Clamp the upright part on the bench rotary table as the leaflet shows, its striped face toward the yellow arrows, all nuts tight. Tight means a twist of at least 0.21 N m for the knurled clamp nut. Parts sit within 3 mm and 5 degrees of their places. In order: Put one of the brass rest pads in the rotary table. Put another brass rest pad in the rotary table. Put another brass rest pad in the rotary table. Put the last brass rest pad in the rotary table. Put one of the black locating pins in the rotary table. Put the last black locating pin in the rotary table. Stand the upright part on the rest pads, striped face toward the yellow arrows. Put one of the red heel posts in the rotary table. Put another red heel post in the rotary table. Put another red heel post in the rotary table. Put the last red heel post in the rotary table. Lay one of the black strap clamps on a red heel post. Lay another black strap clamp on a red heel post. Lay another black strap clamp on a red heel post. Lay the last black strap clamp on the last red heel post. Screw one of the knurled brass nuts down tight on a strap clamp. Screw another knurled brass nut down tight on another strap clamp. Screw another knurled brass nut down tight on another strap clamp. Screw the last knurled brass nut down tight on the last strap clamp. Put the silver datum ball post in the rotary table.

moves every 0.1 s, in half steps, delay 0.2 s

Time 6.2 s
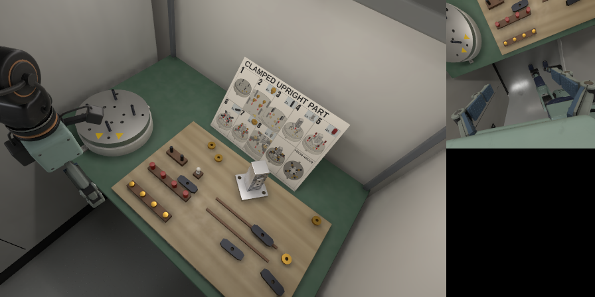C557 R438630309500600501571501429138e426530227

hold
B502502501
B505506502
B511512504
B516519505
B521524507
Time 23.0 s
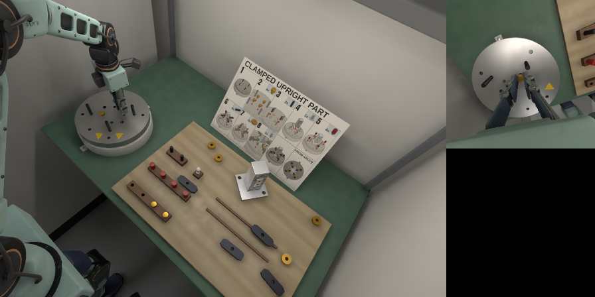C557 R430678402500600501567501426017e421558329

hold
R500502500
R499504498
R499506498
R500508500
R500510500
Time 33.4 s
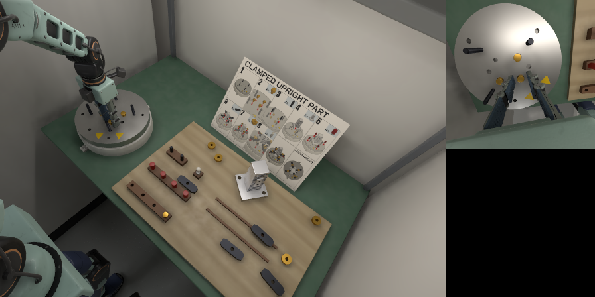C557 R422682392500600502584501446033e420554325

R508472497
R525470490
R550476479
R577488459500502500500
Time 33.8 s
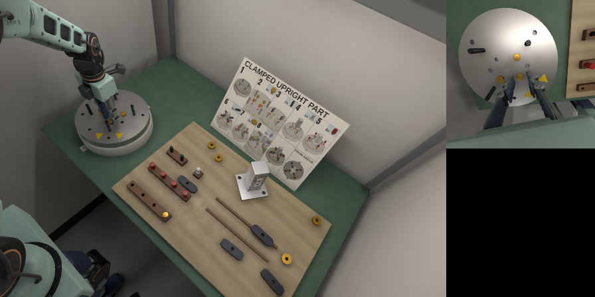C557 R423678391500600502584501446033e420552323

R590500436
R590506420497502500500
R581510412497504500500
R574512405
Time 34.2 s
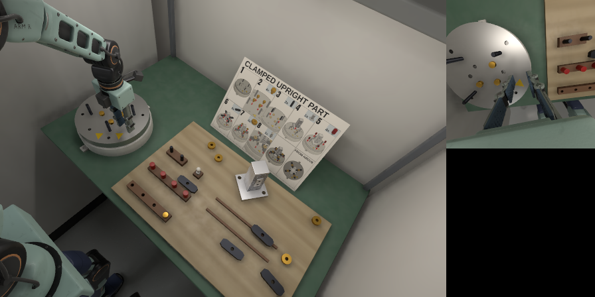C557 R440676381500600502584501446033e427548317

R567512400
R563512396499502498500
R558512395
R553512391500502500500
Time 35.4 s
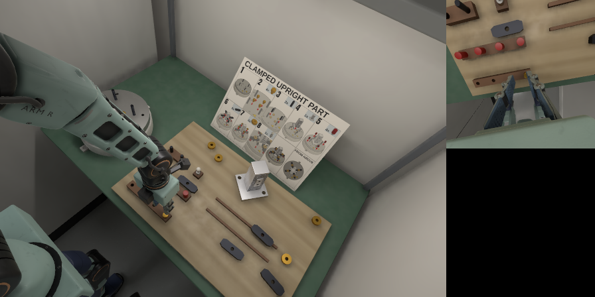C557 R477688316501600501581500442033e447538290

R502524496
R500512500
hold
hold
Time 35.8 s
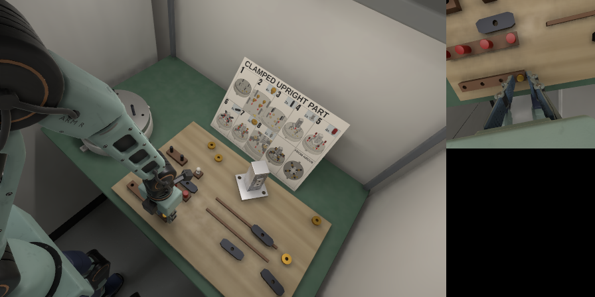C557 R478695313501600501581500442033e454542293

hold
hold
R500500500500500500467
hold
hold
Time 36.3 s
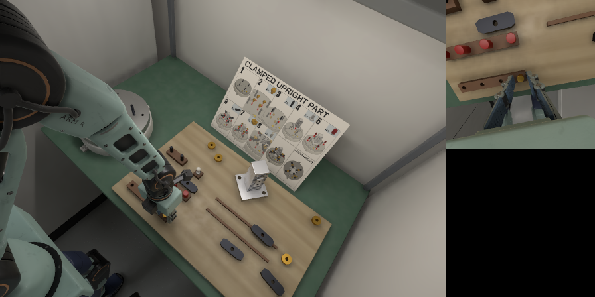C557 R478695313501600501581500442033e454543293

hold
hold
hold
R500494500
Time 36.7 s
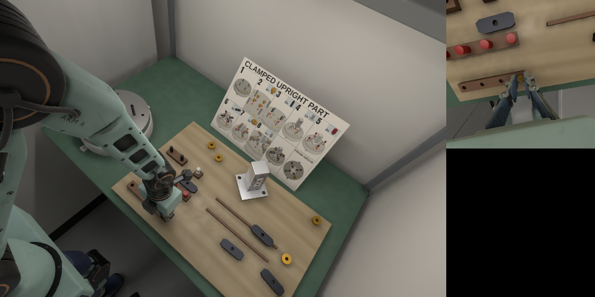C557 R478695313501600501581500442017e454543293

R500476500
R498458507
R487452523
R474454545
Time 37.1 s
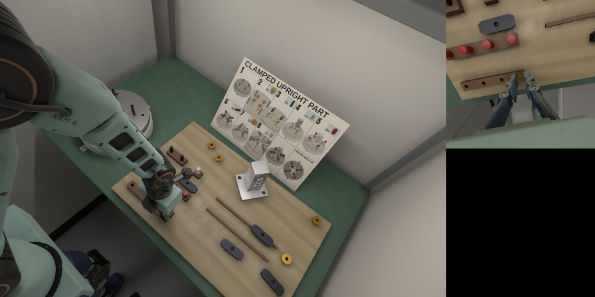C557 R478691313501600501581500442017e452541292

R457460571
R446466590500498500500
R443472597
R442476598501498502500
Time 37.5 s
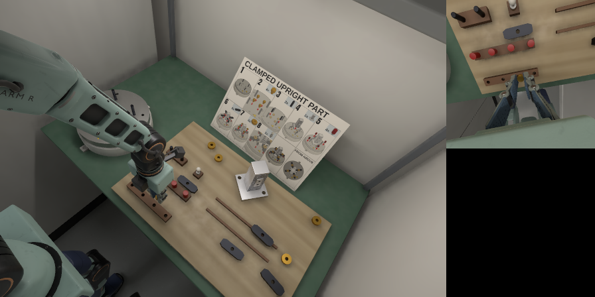C557 R471681325501600500581499442017e442536290

R441478601501498502500
R441480601
R440482599501498502500
R440482602
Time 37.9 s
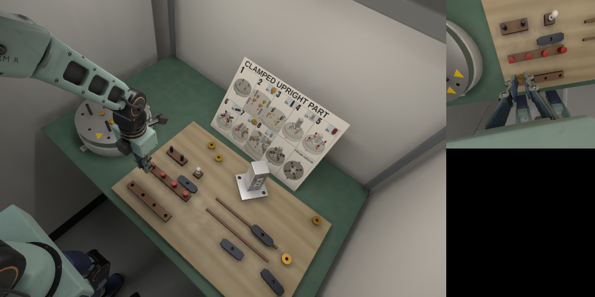C557 R458676347501600500582499443017e435537297

R440484602503498500500
R440486599
R440486599503498500500
R440488602500496500500
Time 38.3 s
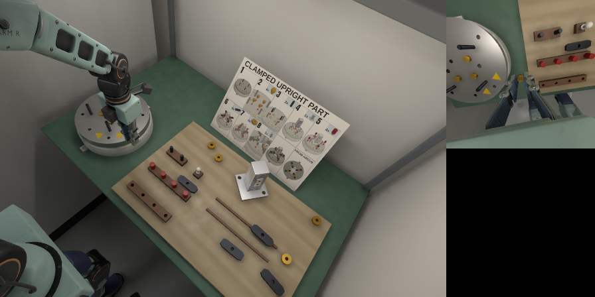C557 R445672369501600501583500444017e430541306

R440490602
R441494601503498500500
R444498594
R449504585
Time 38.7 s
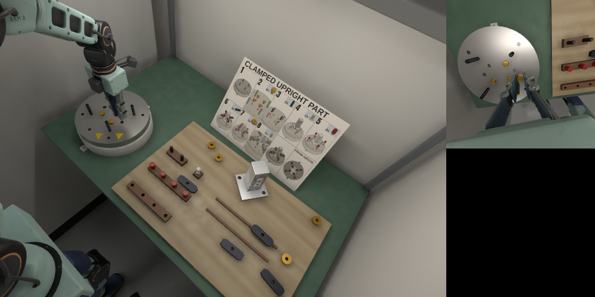C557 R431670392501600500584499446017e425548318

R460516566
R474526545
R490528520
R499526506
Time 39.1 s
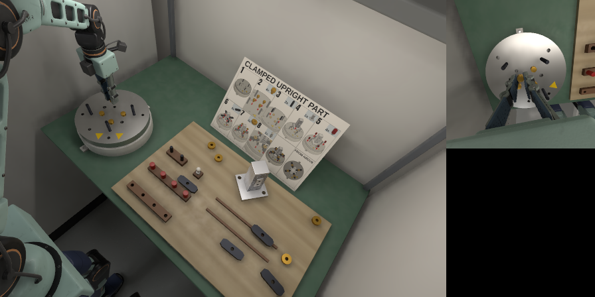C557 R421672408501600500584500446017e421559330

R502520499
R500514500
hold
R500502500
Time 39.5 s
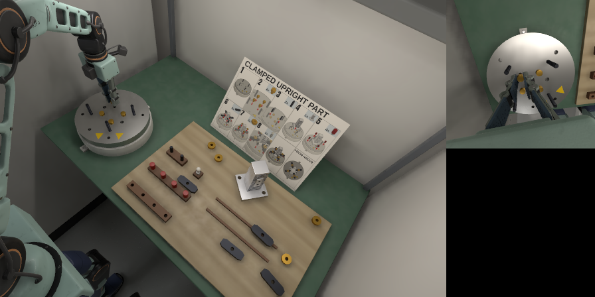C557 R420677410500600501584501446017e420563333

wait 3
R499502498
R499504498
R499508498
R499510498
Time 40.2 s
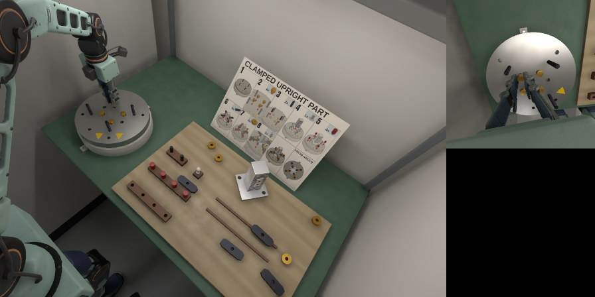C557 R420678410500600501584501446017e420563333

R500510500
R500508500
R500508500
R500510500
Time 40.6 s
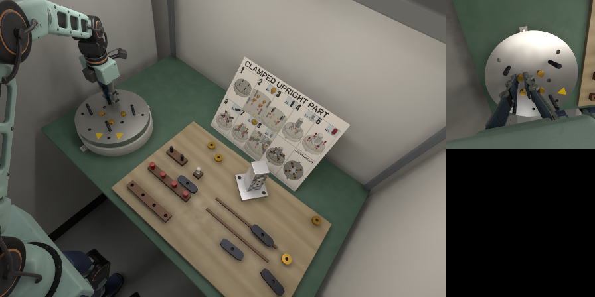C557 R420680410500600501584501446017e420564334

R500510500
R500510500
R500508500
hold
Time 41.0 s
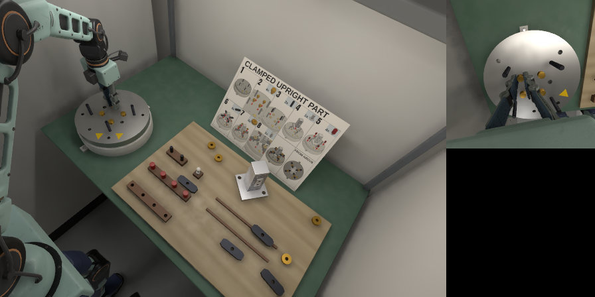C557 R420682410500600501584501446017e420565335

hold
R500502500500498500514
hold
hold
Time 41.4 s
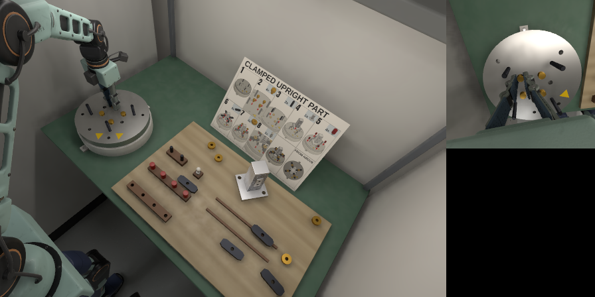C557 R420682410500600502584501446016e420565335

hold
R500496500
R500482500
R502468493
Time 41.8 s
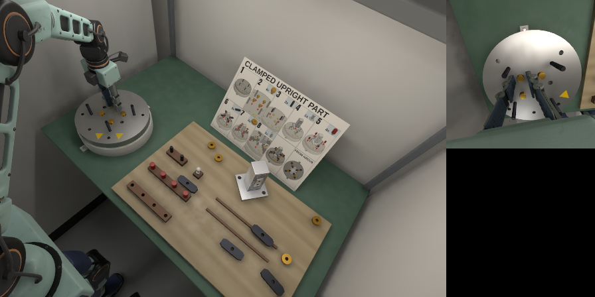C557 R420682410500600501585501447031e420565335

R511464479
R527470459500502500500
R552484437
R577498423498504501500
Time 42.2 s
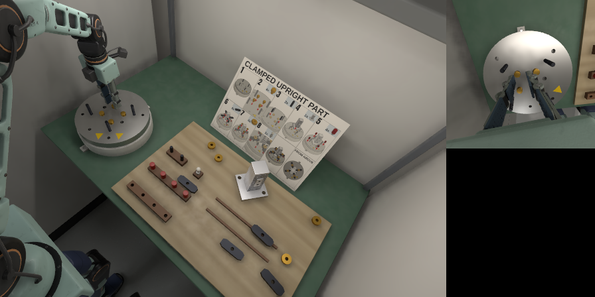C557 R422676407500600502584501446031e421561332

R593504424498504501500
R601508432497504500500
R608510437
R608512444499504498500
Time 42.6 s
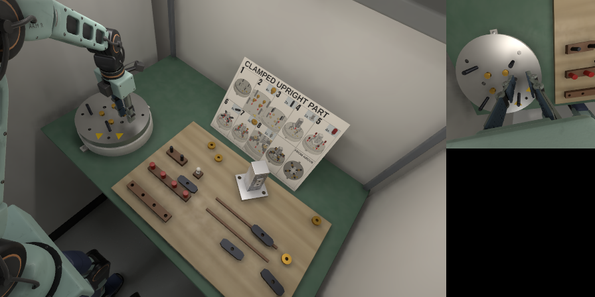C557 R439675391500600502583501444031e428552322

R612512449500504500500
R607516455500504500500
R593524461
R571534471499502498500
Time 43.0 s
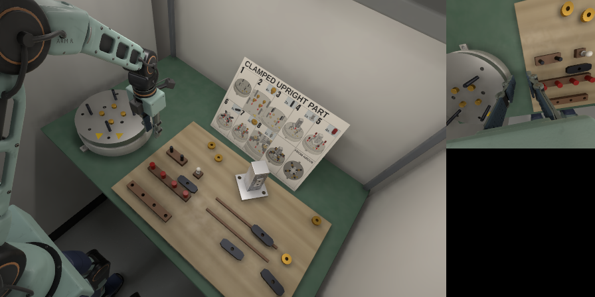C557 R463678379500600502581501442031e438550317

R541546484
R517552492
R504542499
R502528499
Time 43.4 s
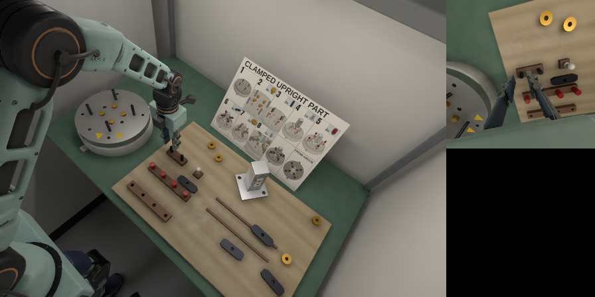C557 R476687373500600501581500441031e447554317

R500512500
hold
R500500500
hold
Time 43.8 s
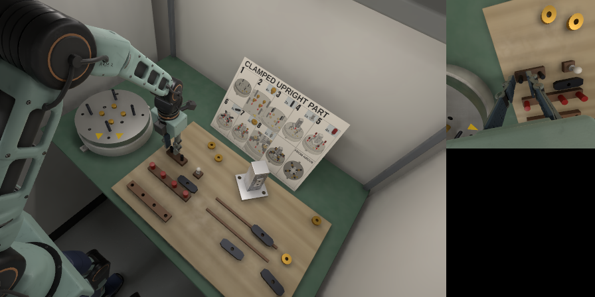C557 R477692373501600501581500441031e449557320

hold
R500500500500500500469
hold
hold
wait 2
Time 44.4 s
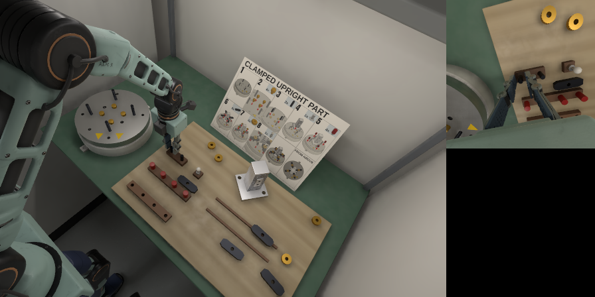C557 R477692373501600501581500441019e449557320

hold
R500492500
R500470500
R494450502
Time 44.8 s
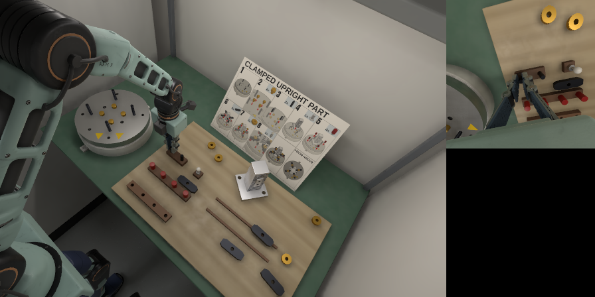C557 R477692373501600501581500441011e449557320

R482442506
R464442515500502500500
R438446528498504501500
R418452535498504501500
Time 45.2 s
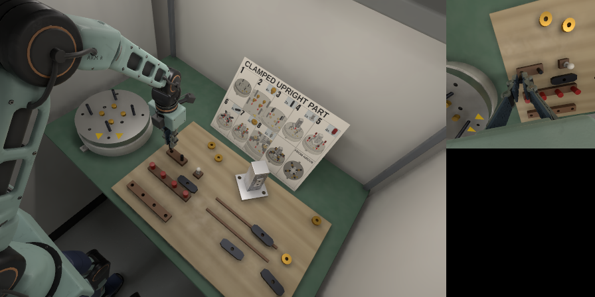C557 R475683374501600501581500441011e446553316

R408458541500504500500
R405464543500506500500
R403468544
R406476542501504502500
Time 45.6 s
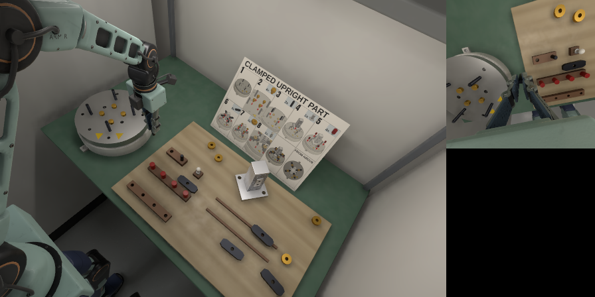C557 R459672381501600501579500438011e436548315

R414486536501504502500
R428498531
R451516522
R471528512
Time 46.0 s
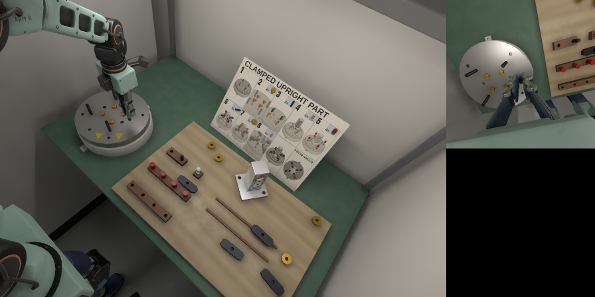C557 R438666390501600501577500436011e427548317

R489530506
R498526501500502500500
R500518500
R500512500500500500500
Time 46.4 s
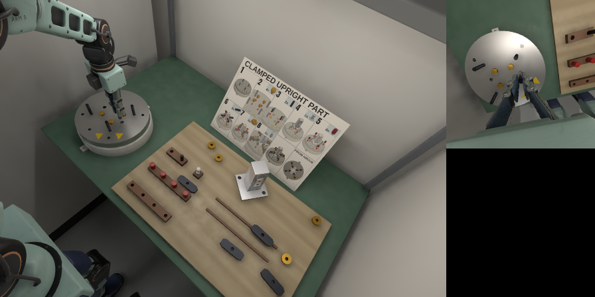C557 R431671393500600501576500436011e424551321

R500506500
R500502500
hold
hold
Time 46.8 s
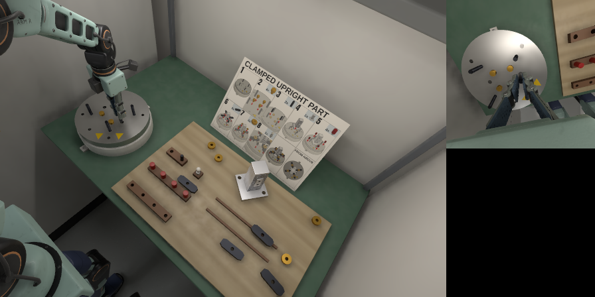C557 R431674393500600501576500435011e424552323

hold
R500500500
R500504500
R500508500
R500510500
R500510500
R500510500
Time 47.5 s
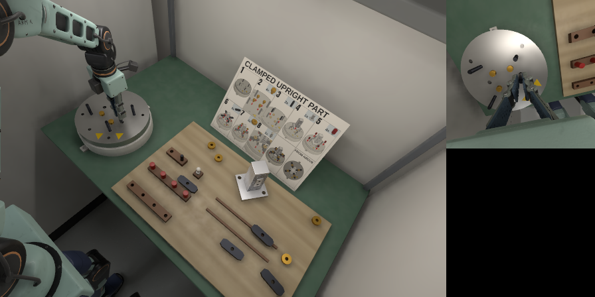C557 R431675393500600501576500435011e424552323

R500510500
R500512500
R500512500
R500512500
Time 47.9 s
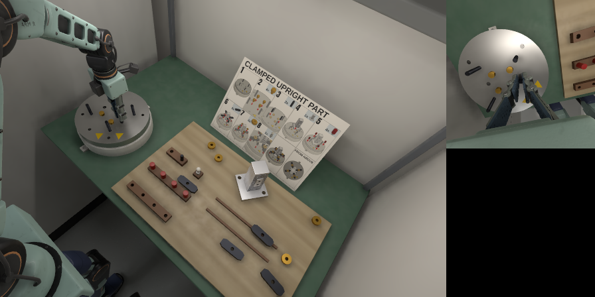C557 R431677393501600501576500435011e424553324

R500508500
hold
hold
R500502500500500500516
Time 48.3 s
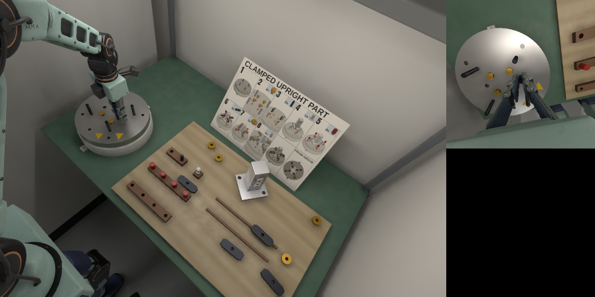C557 R431680393500600501576500435011e424554325

hold
hold
hold
R500490500
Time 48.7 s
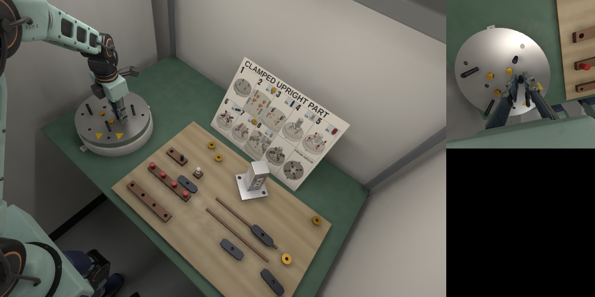C557 R431680393500600501576500435022e424554325

R500468500
R503452498
R515452491
R538464481
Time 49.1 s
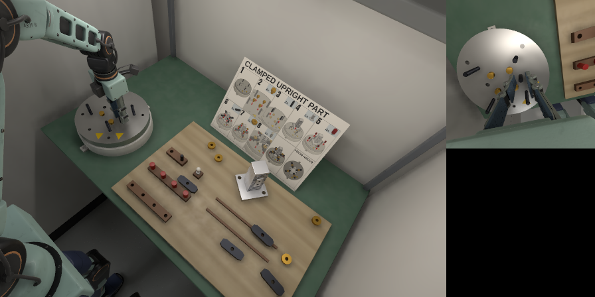C557 R431677393500600501576500435027e424553324

R569482465
R590498453500502500500
R601508450
R602516449500502500500
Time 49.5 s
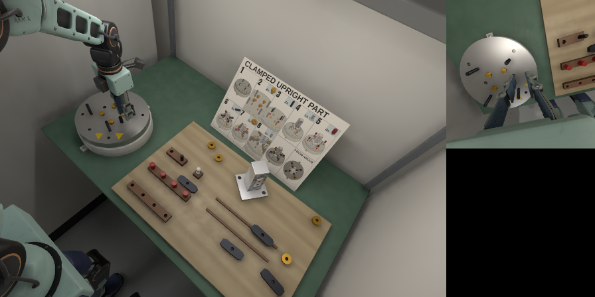C557 R439669389501600501576500435027e427548318

R604522448
R601524447
R599528449497502500500
R593534451
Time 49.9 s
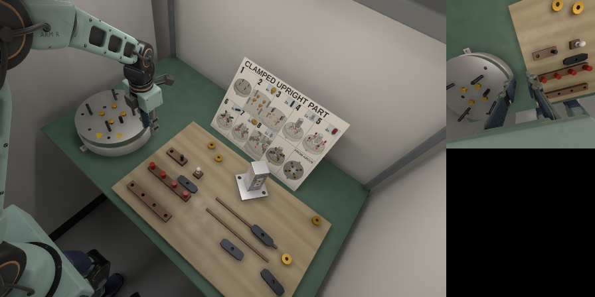C557 R462672378501600502575501434027e437547313

R581542458500502500500
R560548469
R535552483
R514550495
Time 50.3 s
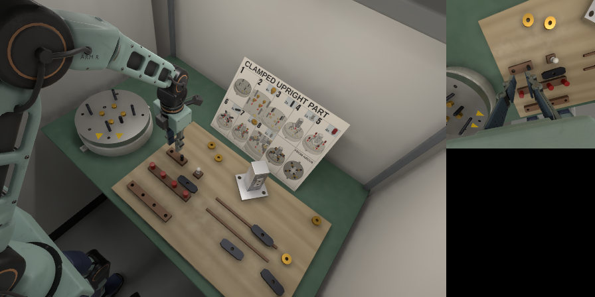C557 R482680367500600501574501433027e448550312

R502540499
R500524500
R499512498
R500504500
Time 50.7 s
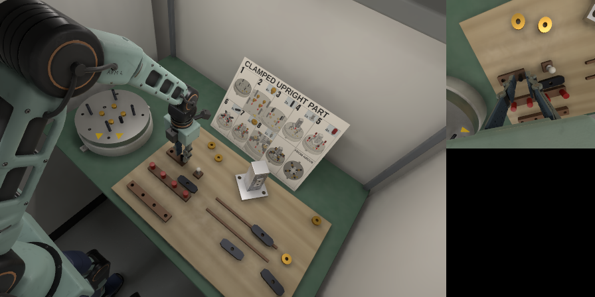C557 R487690365500600501574500433027e453556315

hold
hold
hold
R500500500500500500473
hold
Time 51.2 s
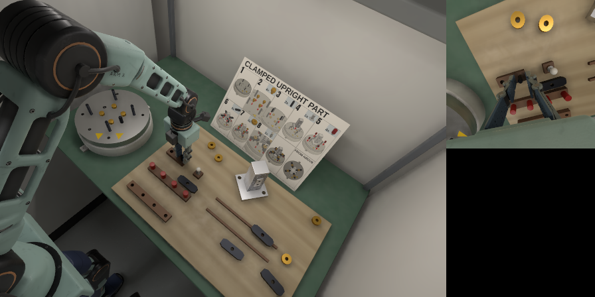C557 R487692365501600501574500433027e454557316

hold
hold
hold
hold
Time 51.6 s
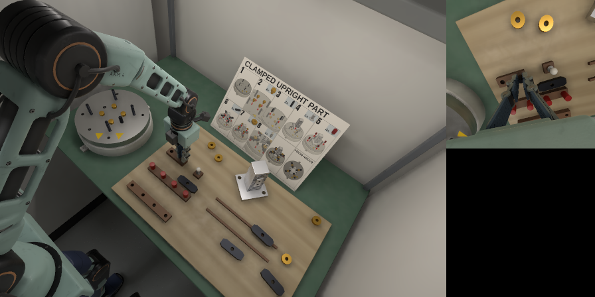C557 R487692365501600501574500433011e454557316

R500490500
R500468500
R492450503
R475448510
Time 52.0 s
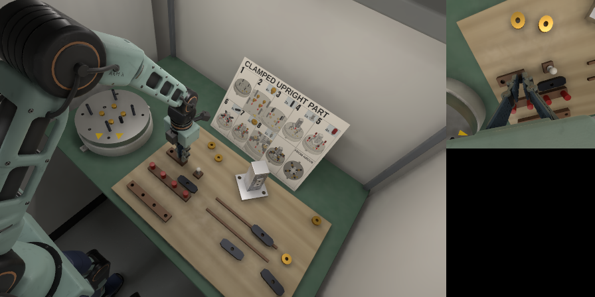C557 R487690365501600501574500433011e453556316

R450450521
R427452536
R409454550500498500500
R402460556
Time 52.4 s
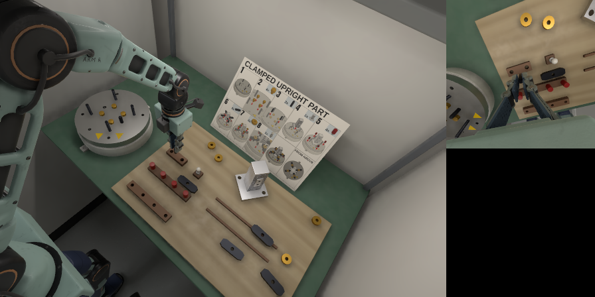C557 R479679368501600501574500433011e447550312

R402464560500498500500
R402468563500498500500
R403470564
R403474565500498500500
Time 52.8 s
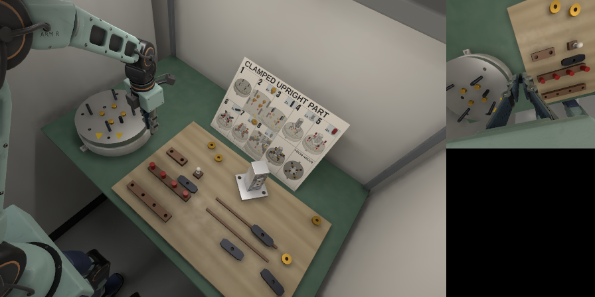C557 R458670381501600501575500434011e436547313

R402478566501496502500
R402484566
R400490564
R402502560500498500500
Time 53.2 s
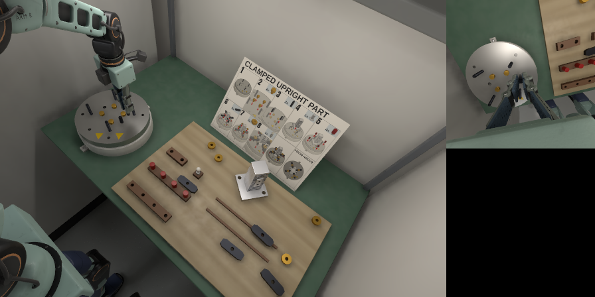C557 R436665395501600501576500435011e427549319

R412514553
R432526537
R457534520
R482534509
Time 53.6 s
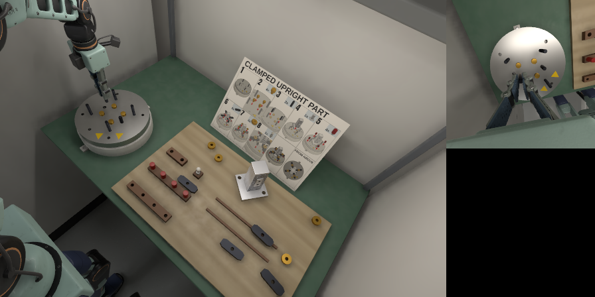C557 R415666407501600500577500436011e418556327

R495530504
R500522500
R502514499
R502506499
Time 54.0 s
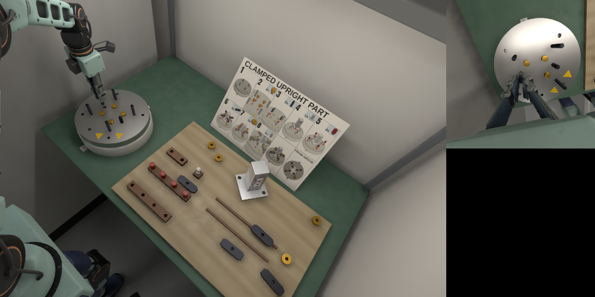C557 R411673409501600501577500436011e415561331

hold
R500500500
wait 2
R500502500
R500506500
R500508500
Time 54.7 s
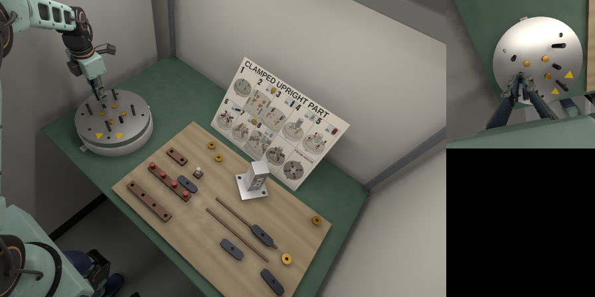C557 R411674409500600501577500436011e415561332

R500508500
R500508500
R500510500
R500510500
